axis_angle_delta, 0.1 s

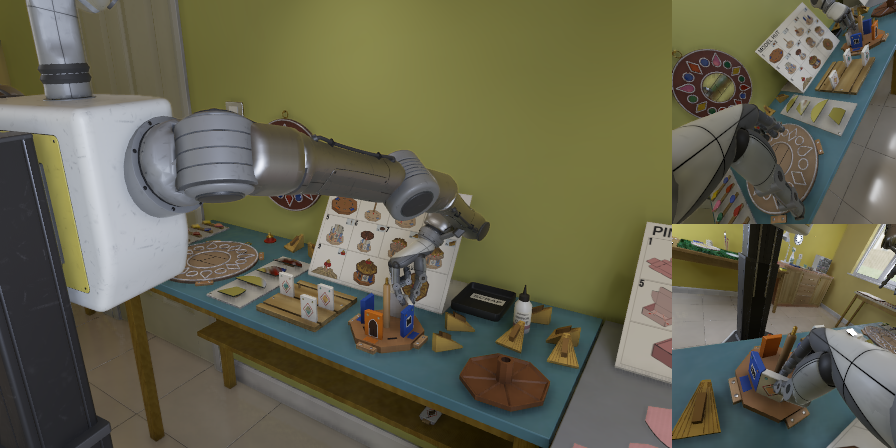R 606 -303 77, -28 -15 -95, -62 78 6, 0, tips 17 43 133, 18 63 135, 7 48 68, -11 46 60. L 497 404 222, 0 0 -100, -82 57 0, 104, tips 9 10 133, 25 -112 135, 6 -113 135, -11 -113 131. Base. Camera -396 -704 650, 81 48 -33, 50 -87 -3

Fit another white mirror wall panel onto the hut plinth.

right position: -0.1 0.0 -0.5; rotation: -0.44 -0.29 0.85 0.1; thumb: 0.0 -0.1 0.0; index: 0.1 0.0 0.0; middle: 0.0 0.0 0.0; ring: 0.0 -0.1 0.0
left position: 0.1 0.0 0.0; thumb: 0.0 0.0 0.0; middle: 0.0 0.0 0.0
base: 0.0 0.0 0.0
